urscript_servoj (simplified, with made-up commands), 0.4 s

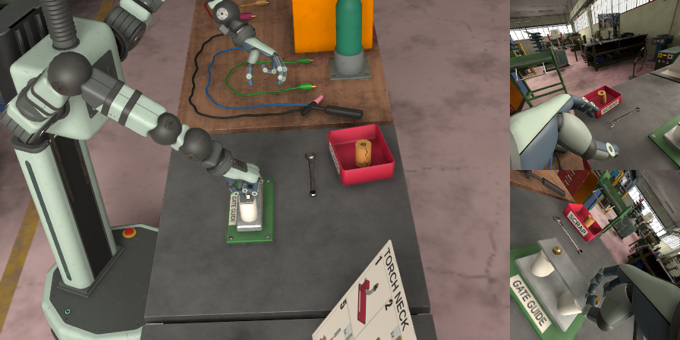R joints 138 11 9 88 -8 -19 -32, 610 -155 95, 0 0 -100, 85 53 0, 0, tips 14 29 90, 20 44 92, 6 37 53, -9 35 47. L joints 150 49 44 123 39 8 16, 524 154 188, 22 -60 -77, -93 -36 1, 60, tips 13 -3 104, 20 -75 106, 5 -76 106, -9 -34 55. Torso joints 641. Base. Camera 1237 -1260 1247, -36 67 -65, 91 41 -8
right: servoj([2.4068, 0.1883, 0.1534, 1.5384, -0.1332, -0.3377, -0.5526])
right: rq_move(255)
right: set_thumb([0.014, 0.029, 0.090])
right: set_index([0.020, 0.044, 0.092])
right: set_middle([0.006, 0.037, 0.053])
right: set_ring([-0.009, 0.035, 0.047])
left: servoj([2.6107, 0.8483, 0.7745, 2.1398, 0.6835, 0.1358, 0.2790])
left: rq_move(66)
left: set_thumb([0.013, -0.003, 0.104])
left: set_index([0.020, -0.075, 0.106])
left: set_middle([0.005, -0.076, 0.106])
left: set_ring([-0.009, -0.034, 0.055])
set_torso([0.641])
set_base([0.000, 0.000, 0.0000])

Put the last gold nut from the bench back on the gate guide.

right: servoj([2.4041, 0.1886, 0.1529, 1.5390, -0.1334, -0.3361, -0.5539])
right: rq_move(252)
right: set_thumb([0.014, 0.027, 0.090])
right: set_index([0.021, 0.046, 0.092])
right: set_ring([-0.009, 0.035, 0.048])
left: set_index([0.019, -0.075, 0.105])
set_base([0.000, 0.000, -0.0003])
